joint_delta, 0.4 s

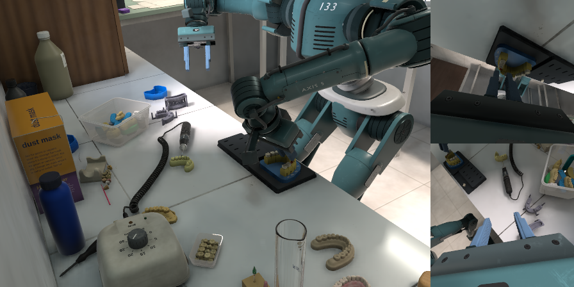R joints 78 76 -68 131 -82 61 -5, 396 -181 142, 32 54 -77, 86 -51 0, 50. L joints 109 44 -124 81 131 -98 43, 417 270 68, -56 -14 -82, 24 -97 0, 15. Torso joints 264. Base. Camera 895 838 515, -41 -77 -49, -87 50 -6

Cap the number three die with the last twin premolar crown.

L475470546562593592700500
